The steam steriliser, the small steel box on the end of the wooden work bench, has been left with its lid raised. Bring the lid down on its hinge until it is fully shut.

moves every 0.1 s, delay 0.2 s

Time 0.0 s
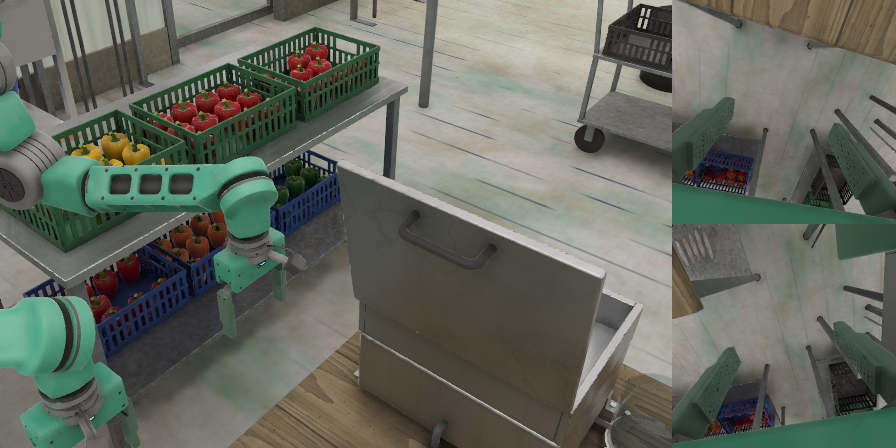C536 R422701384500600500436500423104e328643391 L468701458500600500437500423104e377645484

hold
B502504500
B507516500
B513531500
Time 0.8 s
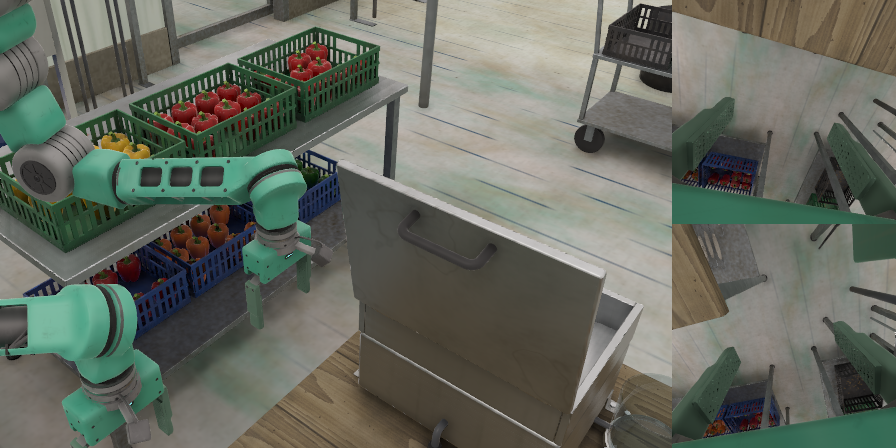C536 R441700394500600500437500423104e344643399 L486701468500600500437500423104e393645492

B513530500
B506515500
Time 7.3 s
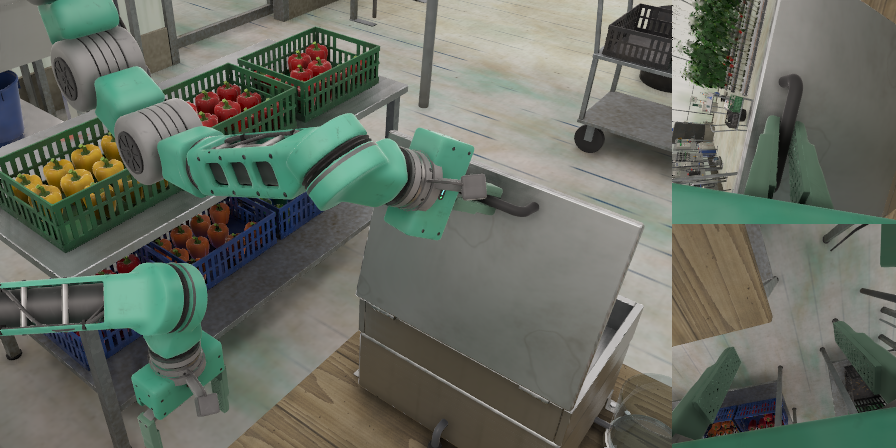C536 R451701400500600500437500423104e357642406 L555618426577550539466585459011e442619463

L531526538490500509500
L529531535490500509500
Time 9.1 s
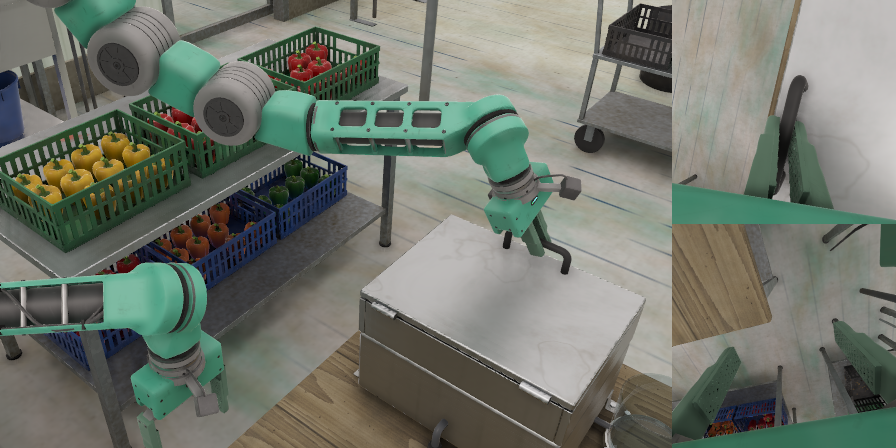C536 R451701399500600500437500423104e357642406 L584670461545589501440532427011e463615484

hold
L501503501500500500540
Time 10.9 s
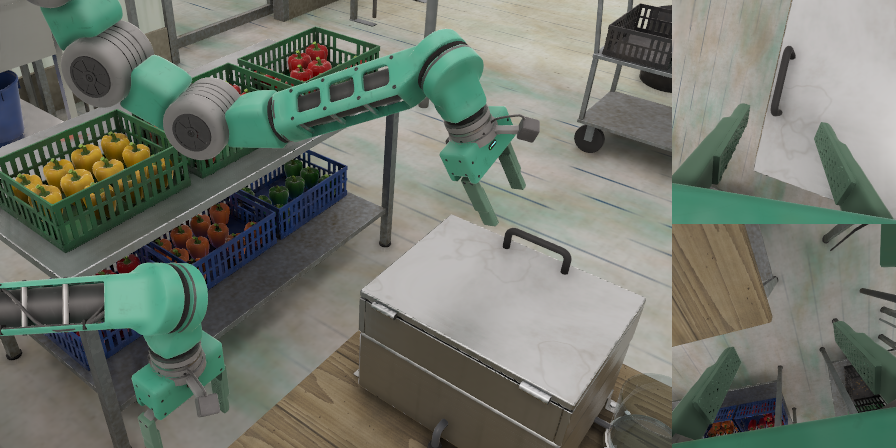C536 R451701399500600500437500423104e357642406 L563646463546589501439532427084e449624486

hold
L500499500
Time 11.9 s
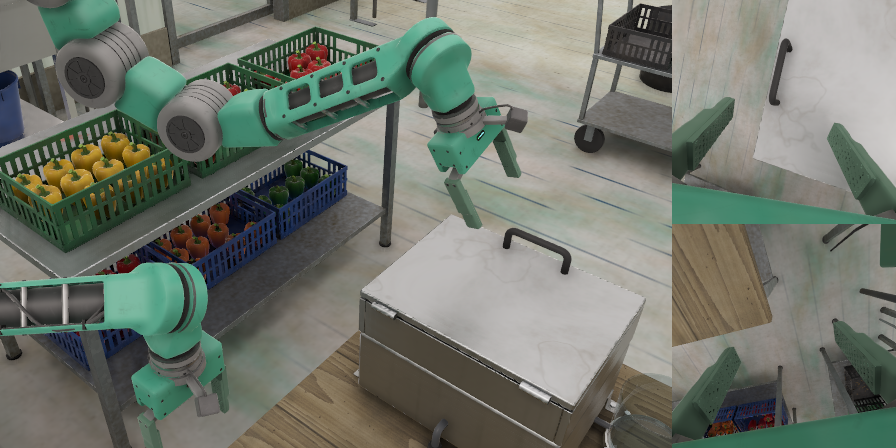C536 R451701399500600500437500423104e357642406 L561645463545589501439531427104e448624487

hold
hold
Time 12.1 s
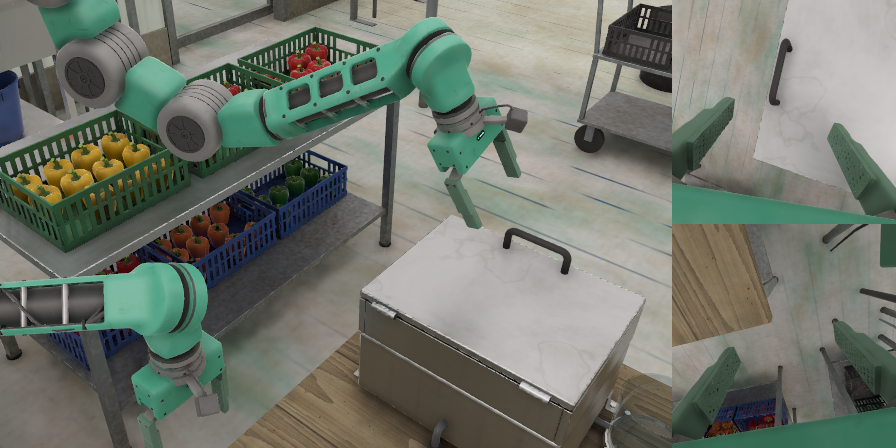C536 R451701399500600500437500423104e357642406 L561645463545589501439531427104e448624487

done
